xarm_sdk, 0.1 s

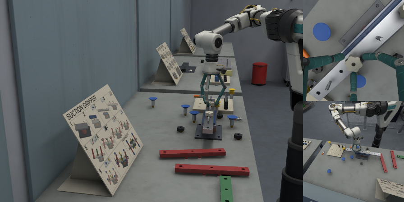R 223 -414 123, -1 0 -100, 98 -19 -1, 44, tips 0 -28 199, 24 15 200, -25 15 200. Base. Camera 907 1117 603, -24 -93 -27, -97 25 0
arm.set_servo_cartesian([223.4, -413.9, 122.9, -179.6, 0.0, 79.3])
arm.set_gripper_position(214)
arm.move_thumb(0.0, -28.0, 199.3)
arm.move_index(24.4, 14.6, 199.7)
arm.move_middle(-24.8, 14.6, 199.7)
base.move(0.0, 0.0, 0.0)

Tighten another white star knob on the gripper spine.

arm.set_servo_cartesian([223.6, -414.3, 121.8, -179.6, 0.0, 79.3])
arm.set_gripper_position(216)
arm.move_thumb(0.0, -28.9, 198.9)
arm.move_index(25.1, 14.6, 199.8)
arm.move_middle(-25.1, 14.6, 199.7)
base.move(0.0, -0.1, 0.0)
